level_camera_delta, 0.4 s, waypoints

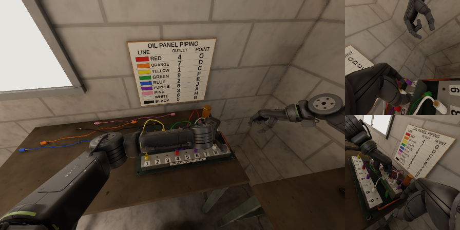R 346 392 352, -28 96 -7, -63 -13 76, 17, tips 12 19 104, 13 60 105, 6 37 62, -8 34 55, -18 33 50. L 187 442 379, 19 92 35, -52 40 -76, 17, tips 12 -19 105, 12 -60 105, 5 -37 62, -8 -34 55, -18 -32 50. Base. Head 0 42. Camera 571, 0 67 74, 100 0 0

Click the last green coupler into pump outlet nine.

R548496502470538524501t500500500i500500500m500500500r500500500l500500499 L518546506512495507499t501501500i500500500m500500500r500500500l500499499 B500500499
